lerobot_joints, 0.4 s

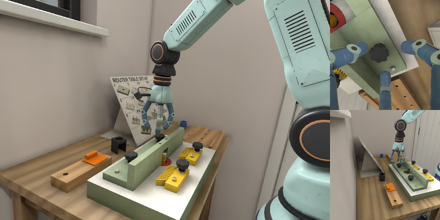R joints 21 10 112 6 48 42, 384 -144 92, 1 0 -100, 41 -91 0, 55, tips 0 -36 146, 31 16 147, -30 18 146. Torso joints 171. Base. Camera 167 481 312, 29 -93 -23, -94 -32 10
{"j1.pos": 20.5, "j2.pos": 9.6, "j3.pos": 112.2, "j4.pos": 5.6, "j5.pos": 47.8, "j6.pos": 42.0, "grip.pos": 38, "thumb_x.pos": 0.0, "thumb_y.pos": -35.9, "thumb_z.pos": 146.0, "index_x.pos": 31.2, "index_y.pos": 16.2, "index_z.pos": 146.7, "middle_x.pos": -29.6, "middle_y.pos": 18.2, "middle_z.pos": 146.3, "t1.pos": 171.3, "forward.pos": 0.0, "left.pos": 0.0, "turn_left.pos": 0.0}

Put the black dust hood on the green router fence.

{"j1.pos": 16.0, "j2.pos": 20.3, "j3.pos": 93.8, "j4.pos": 4.0, "j5.pos": 55.0, "j6.pos": 63.3, "grip.pos": 40, "thumb_x.pos": 0.0, "thumb_y.pos": -35.9, "thumb_z.pos": 146.9, "index_x.pos": 31.8, "index_y.pos": 17.7, "index_z.pos": 146.6, "middle_x.pos": -31.9, "middle_y.pos": 19.2, "middle_z.pos": 146.2, "t1.pos": 171.3, "forward.pos": 0.0, "left.pos": 0.0, "turn_left.pos": 0.0}
